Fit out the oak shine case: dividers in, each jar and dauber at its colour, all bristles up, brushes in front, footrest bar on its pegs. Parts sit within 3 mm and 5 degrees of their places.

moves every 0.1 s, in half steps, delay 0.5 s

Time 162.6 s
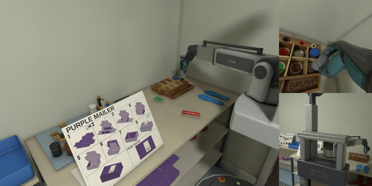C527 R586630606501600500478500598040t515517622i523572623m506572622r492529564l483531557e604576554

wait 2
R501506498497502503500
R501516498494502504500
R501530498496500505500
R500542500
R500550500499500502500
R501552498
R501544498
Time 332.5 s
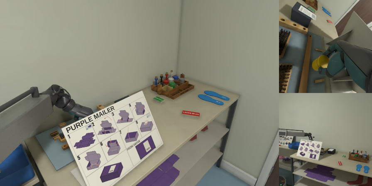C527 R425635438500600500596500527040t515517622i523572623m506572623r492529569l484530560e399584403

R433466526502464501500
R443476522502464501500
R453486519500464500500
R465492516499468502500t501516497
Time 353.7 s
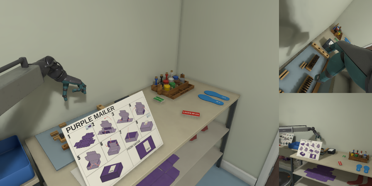C527 R408615472499600500568500573093t515491622i524603619m506604623r491532579l482532570e390568426

R509550510501504498500
R503534503
R500518500
hold
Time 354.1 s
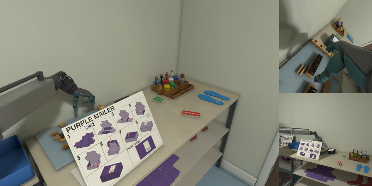C527 R414633478499600500571500570093t515490622i524603619m506605623r491532579l482532570e394582431

hold
hold
R497502501
Rt500499500i500502499
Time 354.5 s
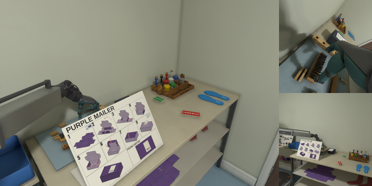C527 R417645481500600500573500568093t515490622i524603619m506605623r491532579l482532570e396592435

Rt500492498i499510495m500505497r499502504l500501502
Rt500483494i499518490m499515492r497521527l497508516
Rt500478487i498520485m498521485r494559536l491537532
Rt500481486i498517485m498519484r496590516l488575517
Rt499488488r500572498l487579491
Rt500493493i500505494m499507494l494552476
Rt500498496r501515490l500518485
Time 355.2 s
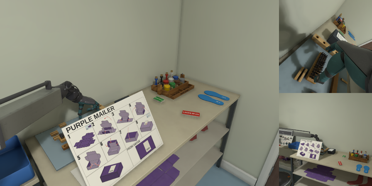C527 R417645481500600500573500568093t515488622i524607618m506606622r491532580l482533571e396593435

Rm500502499r500509493l501507491
R498506499500502500500t500502501i500494505m500496504r500497503l503496504
R497514497t500506504i500490508m500492507r500491509l502496505
R496526494t500508507i500488510m500489509r500489509l502495507
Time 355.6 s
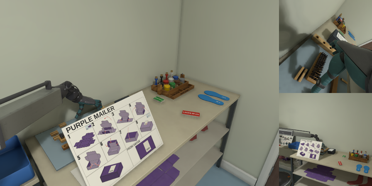C527 R417645481500600500573500568093t515465608i521629601m504629605r486616610l469602597e396593435

R498536495t500510508i500495504m500494504r500496503
R497536497t500504504i500496503m500494504r500497502l501497504
R498530499t500502502i500498502
R498518499t500503503i500501500m500501500
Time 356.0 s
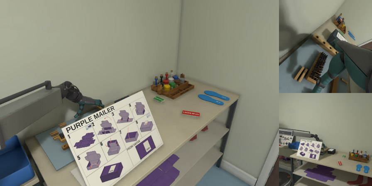C527 R417646481500600500574500568093t515464605i522630600m504631604r488630602l469622580e396593435

R498508499t500504503i500499501m500500499
Rt500499500m500499501
Rt500500499m500500501
Rt500503501i500497502m500499501
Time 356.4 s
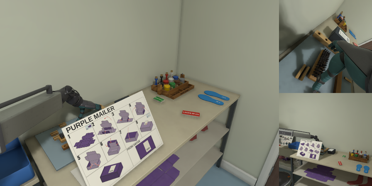C527 R417652480500600500574500567093t515473613i521619608m504621612r488620610l471616587e396599434

Rt500502500i500497502m500498501r500497502l500497503
Rt500505501i500494504m500494504r500494504l500493506
Rt500507503i500492506m500492506r500491506l500491507
Rt500509505i500490507m500490507r500490506l501490507
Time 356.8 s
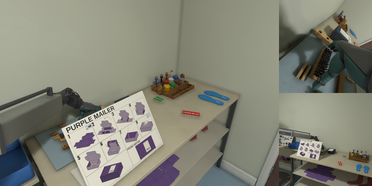C527 R417654480500600500574500567093t515476616i521618610m504620613r488619611l471614589e396601434

Rt500509505i500498501r500495503l501496503
Rt500502500i500497500m500502498r500498501
Rt501506500i500494501m500503497
Rt501509501i499491502m500500498
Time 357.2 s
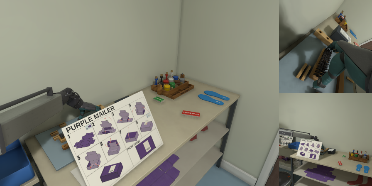C527 R417654480500600500574500567093t515479616i521614613m504617615r488616613l471611592e396601434

R499496502t500510502
R497484501t500511503i499489504m500496502r500497501l500498502
R496468498
R496450498t500510502i500487505m500497502r500497501
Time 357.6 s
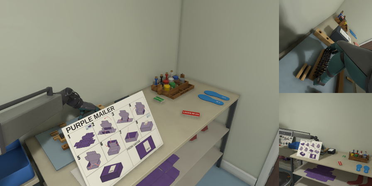C527 R417654479500600500574500567093t515484620i521611616m504609621r488608618l472603597e396601434

R495432496i500488504l500499501
R492416492
R487406490
R484404487
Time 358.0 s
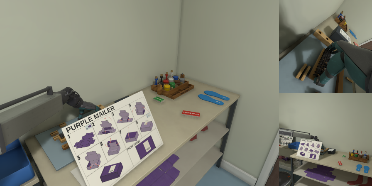C527 R417653480500600500574500567093t515487620i521609616m504609619r488607618l472603597e396599434

R481404483
R478404480
R477404477t498508501m500497500
R473406476
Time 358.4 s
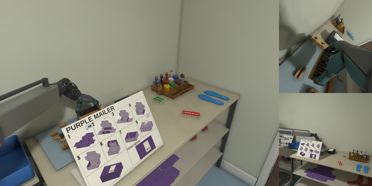C527 R416638479500600500574500567093t516487620i521609616m504609621r488604619l472601599e395586432

R471408475
R470408472
R471410471
R470412472
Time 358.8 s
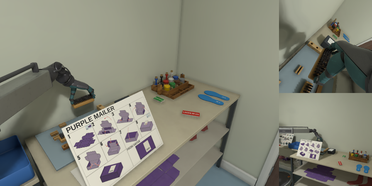C527 R412616475500600501574500567093t516488621i521610616m504609621r488604619l472601599e392567428

R471422475
R473436476
R480458481t500508501i499486505
R484484487
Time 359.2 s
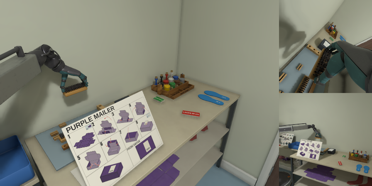C527 R407594469500600501574500567093t515488621i522610616m504609620r488604619l472601599e387548423

R490498494
hold
hold
R497504501
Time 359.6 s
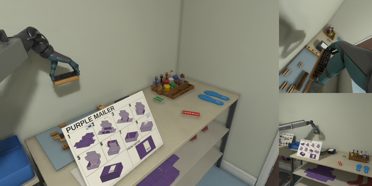C527 R401576463500600501574500567093t515488621i522610616m504609620r488604619l472601599e382533417

hold
Rt499507501
R497504501
hold
Ri500485505
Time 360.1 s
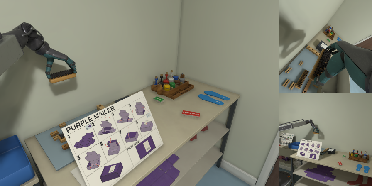C527 R399574461500600500574500567093t515488621i521610616m504609620r488604619l472601599e380531415

hold
hold
B497500500
B489499500
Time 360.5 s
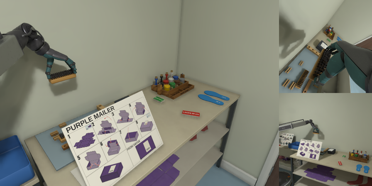C527 R399574461500600500574500567093t515487621i521610616m504609620r488604619l472601599e380531415

B477497500
B465496500
B455495500
B448495500
B442494499
Rt500508500i498485504m500497501 B438494499
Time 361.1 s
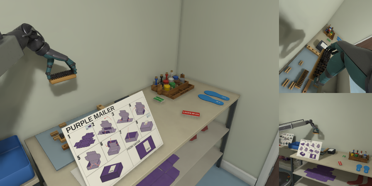C527 R400575460500600500574500567093t515487621i522609617m504609620r488604619l472601599e381531414

B437493500
B440493500
B444494500
B450495500
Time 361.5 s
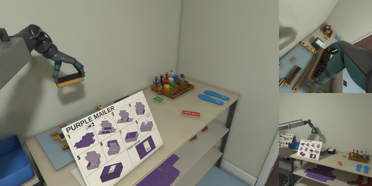C527 R415575447500600500574500567093t515487621i522609617m504609620r488604619l472601599e396531401

B458496500
B468497499
B480498499
hold
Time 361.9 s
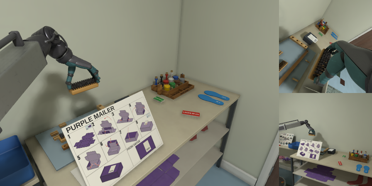C527 R436574428500600500574500567093t515487620i521609616m504608620r488604619l472601599e417531383

B499497500
B500493500
B500488500
B500483500
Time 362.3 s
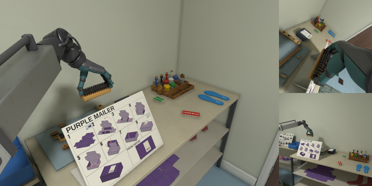C527 R451574416500600500574500567093t516487620i521609616m504608620r488604619l472601599e431532371

B500478500
B500473500
Rt498508501i500486504 B500469500
B500465500
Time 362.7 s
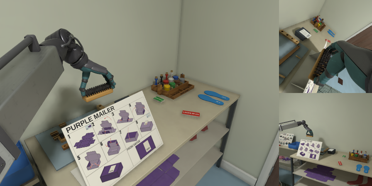C527 R452575416500600500574500567093t516487620i521609616m504608620r488604619l472601599e434532370

B501460500
B501456500
B500453500
B499449500
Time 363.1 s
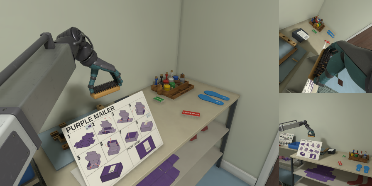C527 R460574422500600500574500567093t516487620i521609616m504608620r488604619l472601599e441531376

B500446500
B500443500
B500441500
B500439499
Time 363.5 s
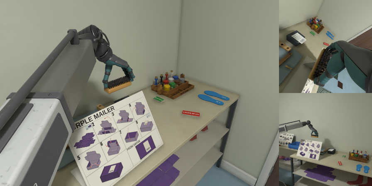C527 R473574434500600500574500567093t515487620i521608617m504608620r488604619l472601599e454531388

Rt500508501 B500437499
B500435500
B500434500
B500433500
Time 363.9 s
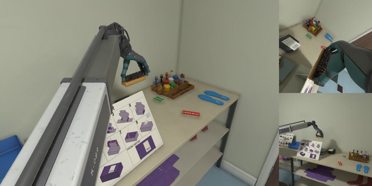C527 R490574450500600500574500567093t515487620i521608617m504608620r488604619l472601599e471531404

B500432500
B500433500
B500434500
B500434499
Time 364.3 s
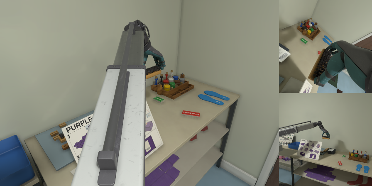C527 R514574471500600500574500567093t515487620i521608617m504608620r488604619l472601599e498531428

B500435499
B500436500
B500438500
B500440500
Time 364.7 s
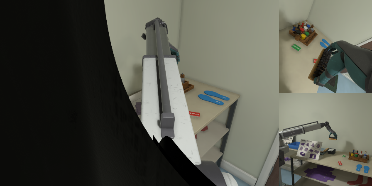C527 R534575489500600500574500567093t515487620i521608617m504608620r488604619l472601599e514531444

B500443500
B500446500
B500450500
B500453500
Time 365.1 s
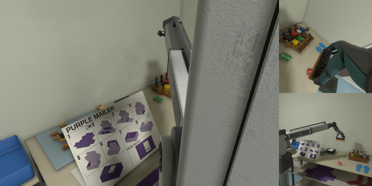C527 R555574509500600500574500567093t515487620i521608617m504608620r488604619l472601599e536531463

B500456499
B500460499
B500464500
B500468500
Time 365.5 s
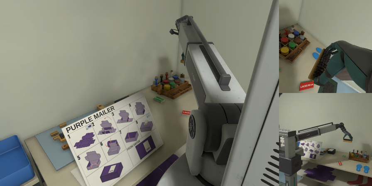C527 R576575528500600500574500567093t515487620i521608617m504608620r488604619l472601599e557529480

B500473500
B500478500
B499484499
B500489499
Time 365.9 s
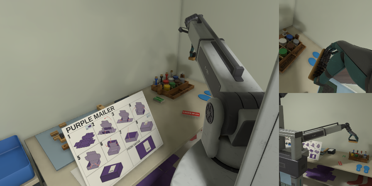C527 R589575540500600500574500567093t515487620i521608617m504608620r488604619l472601599e568529490

B501493500
hold
Rt501508501m499498500
hold
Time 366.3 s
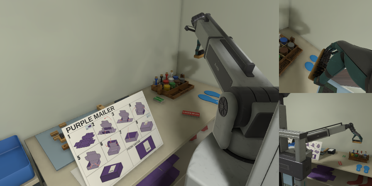C527 R601574547499600501574500567093t515487620i521608617m504608620r488604619l472601599e578530501

hold
hold
hold
hold
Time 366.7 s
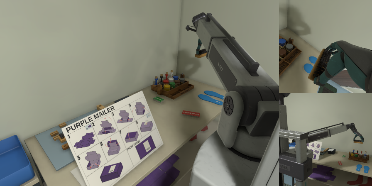C527 R601575550500600500575500567093t515487620i521608617m504608620r488604619l472601599e578530504

R490512503t498508501m500498501
R483524506
R474540511
R466556514
